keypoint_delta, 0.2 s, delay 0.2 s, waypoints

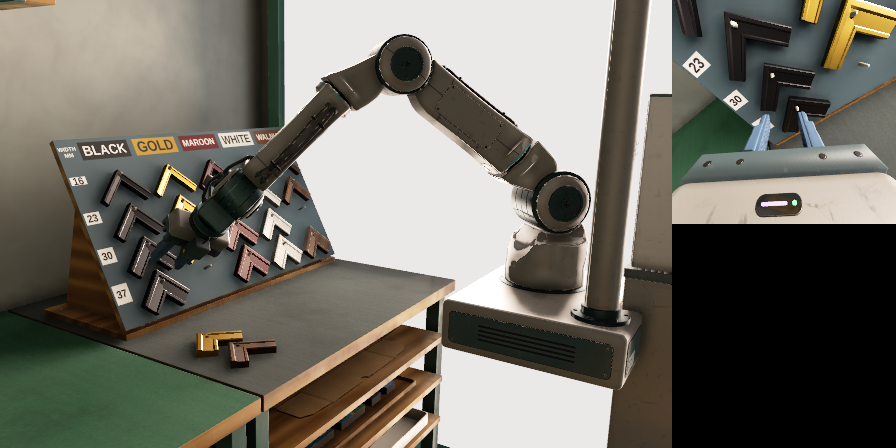R -311 310 1161, -66 62 42, 73 40 56, 40. Camera 449, 0 20 98, 100 -1 0

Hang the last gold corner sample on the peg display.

R520502494578587441550536479
